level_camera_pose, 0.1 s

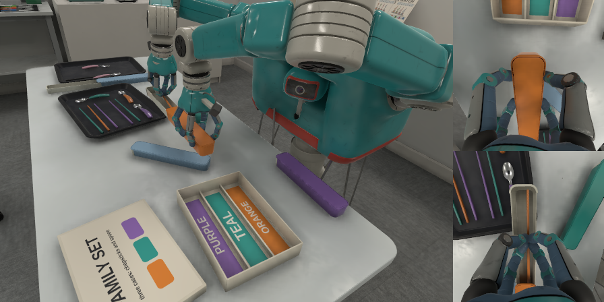R -179 345 803, -11 98 18, 96 15 -23, 2, tips 0 -7 122, 8 0 121, 0 8 122, -8 0 123. L -51 357 579, 1 100 0, -24 1 -97, 57, tips 0 35 123, 35 0 122, 0 -35 122, -35 0 122. Base. Camera 455, 3 57 82, 100 -6 0
R455586451489598518596515477002t500500500i500500500m500500500r500500500 L487589395501600500476501403057t500500500i500500500m500500500r500500500 B500500500

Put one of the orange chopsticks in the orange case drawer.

R455586451489598518596515477020t500490502i510500501m500510501r490500500 L487589395501600501476501403042t500474490i462497481m502537482r537497482
